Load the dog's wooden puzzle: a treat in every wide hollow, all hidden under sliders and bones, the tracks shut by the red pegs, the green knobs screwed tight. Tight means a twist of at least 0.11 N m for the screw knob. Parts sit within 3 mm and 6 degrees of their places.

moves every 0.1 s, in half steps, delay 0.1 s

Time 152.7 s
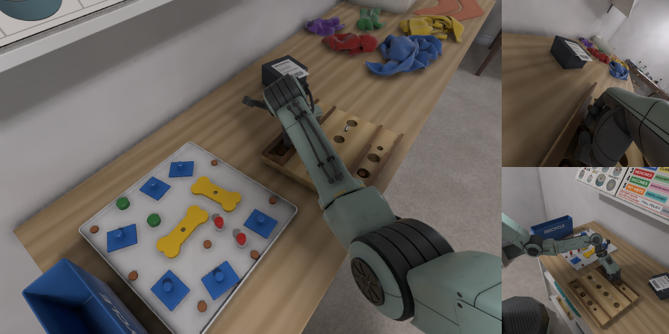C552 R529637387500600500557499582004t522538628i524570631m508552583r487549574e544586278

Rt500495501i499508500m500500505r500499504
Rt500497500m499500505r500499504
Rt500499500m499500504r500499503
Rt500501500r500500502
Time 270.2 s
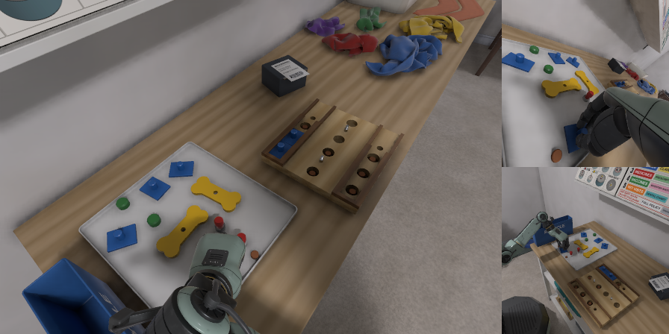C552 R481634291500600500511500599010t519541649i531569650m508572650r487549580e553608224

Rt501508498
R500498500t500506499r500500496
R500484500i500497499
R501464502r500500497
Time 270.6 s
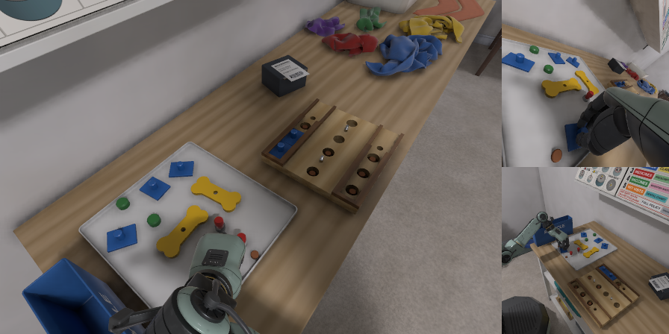C552 R481634291500600500511500599009t520542649i530570650m508572650r487549575e553608224

R506436510r500501497
R514418524
R528428551
R542450577500498500500t500508498r500501498
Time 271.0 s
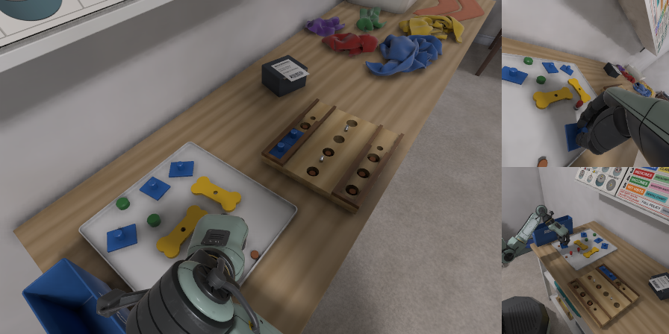C552 R483620295500600500511500599009t520542649i531570650m508572650r487550571e549607226

R551470590500496500500t500509497m500496498r500501498
R554484593502494501500i499496498m500495498r500501497
R554494593504494501500r500501498
R553498595503494503500
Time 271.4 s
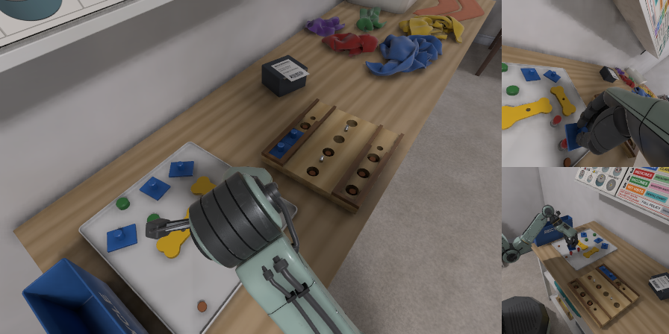C552 R494614314499600500508500600008t520543649i531570650m508572650r487551569e547606234

R553500595503494503500
R555500595506494502500
R555500595506494502500
R553500595504494501500
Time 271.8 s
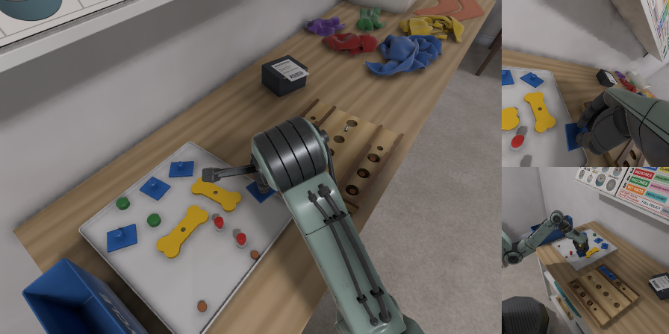C552 R506614335498600502503498600008t519543649i531570649m508572650r487551568e549605242

R552502594504494501500
R553500595503494503500
R553500595503494503500
R553500595506494502500
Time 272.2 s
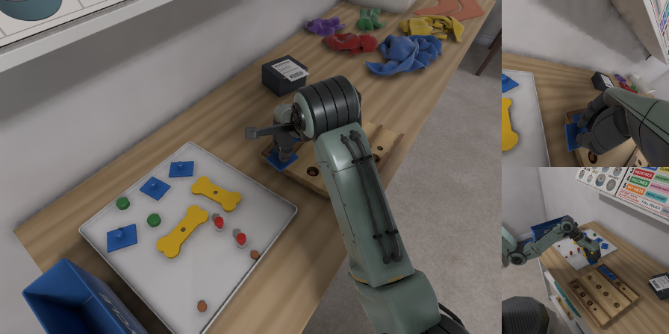C552 R518614356496600502498498600008t519543649i531570649m508572650r487551568e552601253

R553502595506494502500
R553502595503494503500
R553500595503494503500
R553500595504494501500
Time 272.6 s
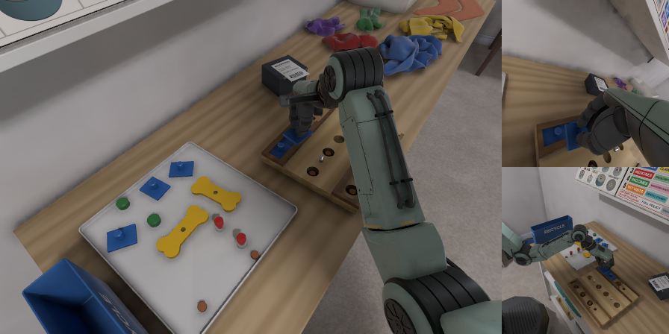C552 R530614376494600504493496600008t519543649i531570649m508572650r487551568e555595267

R552502594504494501500
R552504594505496503500
R550508592505496503500
R549512588503496503500
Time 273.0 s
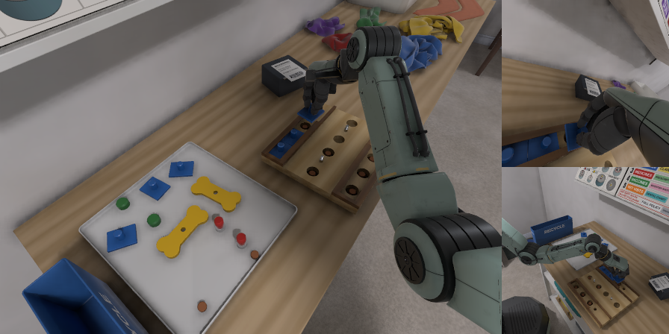C552 R542615397493600505488494599008t519543649i531570649m508572650r487551568e560586281

R542520577504496501500
R534526561
R519526538
R507522519
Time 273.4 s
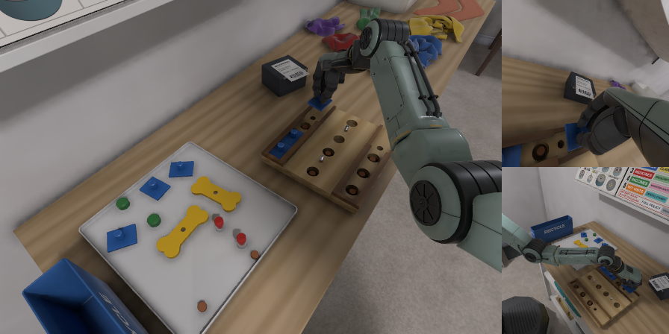C552 R551619413492600505486494599008t519543649i531570649m508572650r487551568e565574294

R500514506
hold
hold
hold
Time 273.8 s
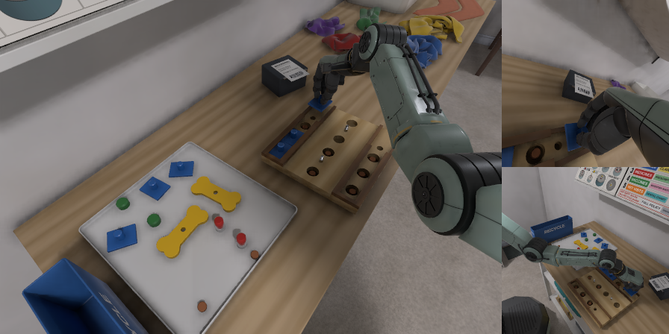C552 R551621414492599506486493599008t519543649i531570649m508572650r487551568e566572296

hold
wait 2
R501510498500496500500
R501518498500494500500
R501522498500494500500
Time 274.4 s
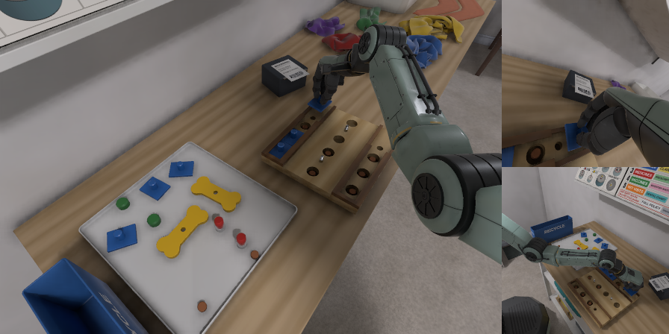C552 R551622414492599506485493599008t519543649i531570649m508572650r487551568e566572295

R501520498502494501500
R501514498
R501508498
R501504498498500499500
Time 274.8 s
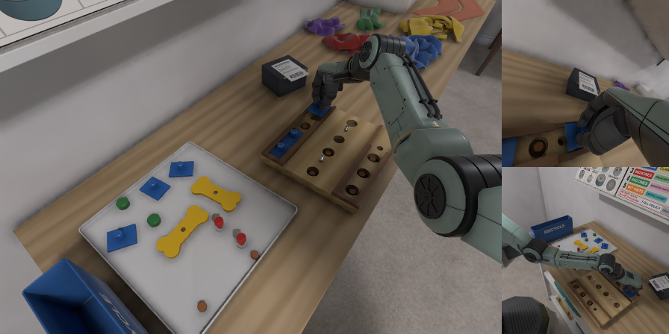C552 R551627414492599507481492598008t519543649i531570649m508572650r487551568e567572295

R503504497
R500504500495500495500
R495506503494500490500
R493506504492500490500
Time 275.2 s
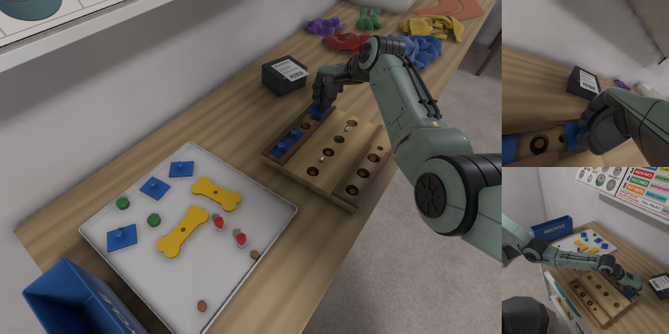C552 R551628413493600505481494598008t519543649i531570649m508572650r487551568e566571296

R495506503492500492500
R498504501495500495500
hold
hold
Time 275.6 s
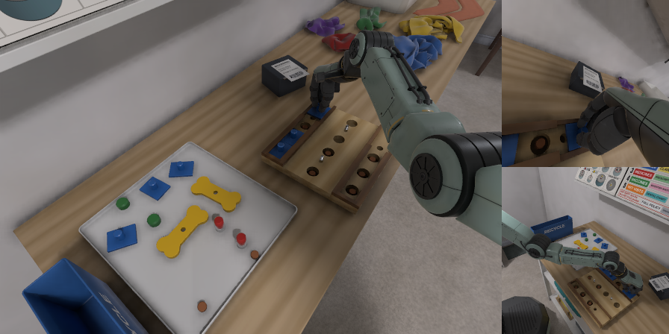C552 R551629414499600500481500598008t519543649i531570649m508571650r487551568e564567299

R492500492
R482500481
R469500463
R460500448
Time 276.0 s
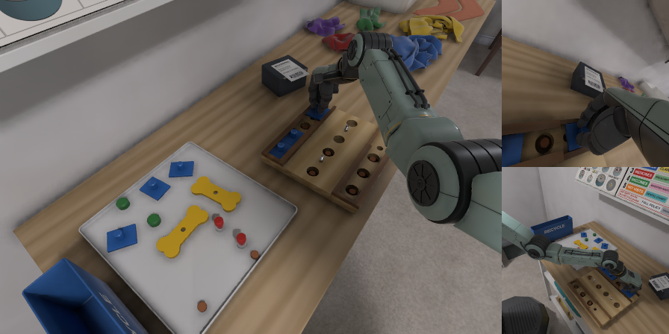C552 R549629412499600500481500598008t519543649i531570649m508571650r487551568e563570297

R459500446
R461500450t499508498i499496499r500501499
R472500466
R482500481
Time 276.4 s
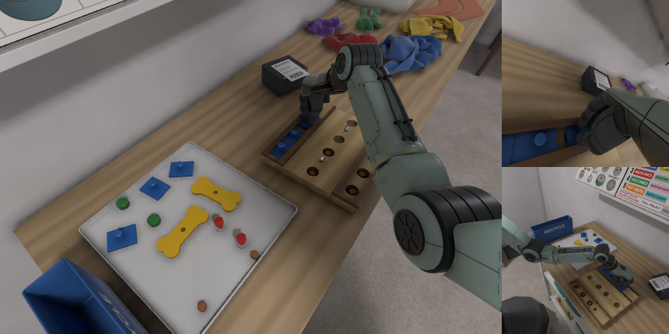C552 R540629401500600500481500598008t519543649i531570649m508572650r487551568e560581287

R494502492
R499500498
hold
hold
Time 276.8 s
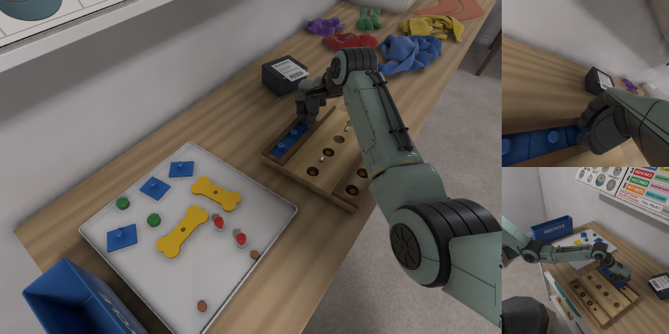C552 R538629398500600500481500598008t519543649i531570650m508572650r487552567e559583285

Rt500506498i499497499m500496498
Rt500502500i500499500m500499500
Rt500499500i500501500m500501500
hold
Rt500499500i500501500m500501500
Rt500499500i500501500m500501500
Rt500497500i500503500m500503500
Rt500492500i500508500m500507500r500498503
Rt500494500m500507500r500497507
Ri500504500m500503500r500497508
